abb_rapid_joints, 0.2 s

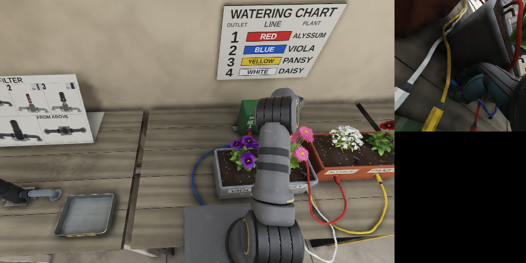R joints 6 58 -31 78 29 81 142, 433 -172 864, 24 21 -95, -96 20 -20, 24, tips 13 21 105, 21 57 105, 5 58 105. Torso joints 595. Base. Head -3 53. Camera 14 155 1558, 60 -3 -80, -5 -100 0
MoveAbsJ [6.4,57.7,-31.0,78.4,28.7,81.3,141.9], vmax, fine, tool0;
g_MoveTo 24.3;
Set_thumb [12.9,20.7,104.7];
Set_index [20.5,57.4,105.1];
Set_middle [5.3,57.8,105.0];
Set_torso [595.0];
Set_base [0.0,0.0,0.0];
Set_head [-2.8,53.4];

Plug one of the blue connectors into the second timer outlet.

g_MoveTo 24.0;
Set_thumb [12.9,20.6,104.7];
Set_index [20.5,57.5,105.1];
Set_middle [5.4,58.0,105.0];
